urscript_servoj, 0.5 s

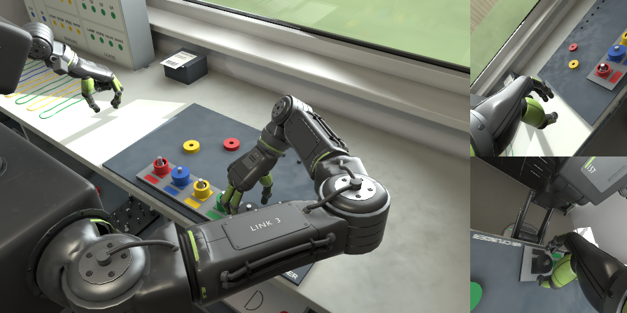R joints 90 36 -96 86 126 -94 -107, 407 -147 72, -1 0 -100, -92 39 1, 59, tips 15 10 124, 24 83 125, 7 84 125, -10 40 66, -21 39 59. L joints 77 86 -66 125 84 -65 21, 408 320 158, -1 0 -100, -94 34 1, 31, tips 15 -24 124, 24 -70 125, 6 -70 125, -10 -40 66, -21 -39 60. Torso joints 397. Base. Camera -62 -485 709, 59 48 -65, 61 -79 -2
servoj([1.5635, 0.6234, -1.6809, 1.5082, 2.1990, -1.6473, -1.8673]) # right
rq_move(99) # right
set_thumb([0.015, 0.010, 0.124]) # right
set_index([0.024, 0.083, 0.125]) # right
set_middle([0.007, 0.084, 0.125]) # right
set_ring([-0.010, 0.040, 0.066]) # right
set_little([-0.021, 0.039, 0.059]) # right
servoj([1.3466, 1.5078, -1.1496, 2.1806, 1.4651, -1.1401, 0.3598]) # left
rq_move(174) # left
set_thumb([0.015, -0.024, 0.124]) # left
set_index([0.024, -0.070, 0.125]) # left
set_middle([0.006, -0.070, 0.125]) # left
set_ring([-0.010, -0.040, 0.066]) # left
set_little([-0.021, -0.039, 0.060]) # left
set_torso([0.397])
set_base([0.000, 0.000, 0.0000])

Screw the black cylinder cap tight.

servoj([1.6708, 0.3912, -1.8566, 1.5042, 2.0201, -1.8910, -2.5760]) # right
rq_move(100) # right
set_index([0.024, 0.084, 0.125]) # right
set_middle([0.007, 0.083, 0.125]) # right
servoj([1.3469, 1.5074, -1.1491, 2.1819, 1.4646, -1.1408, 0.3616]) # left
set_little([-0.021, -0.039, 0.059]) # left
set_base([0.000, 0.000, -0.0002])
